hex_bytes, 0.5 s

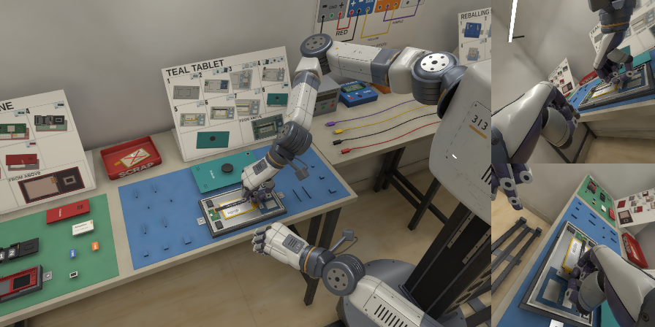R 29 757 634, 0 100 1, -95 0 -30, 0, tips 17 35 106, 19 54 108, 7 44 71, -10 41 63, -21 40 57. L 39 718 471, -52 77 37, 62 64 -44, 0, tips 21 -44 80, 18 -46 124, 6 -43 74, -10 -41 66, -22 -39 60. Base. Camera 772, 0 69 72, 100 0 0

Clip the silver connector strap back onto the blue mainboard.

8037FE8AF800800800FFF7F48187F9800800800800800800800800800800800800800800800800800800FFF800800800800800800800800800800800800800800800800800800
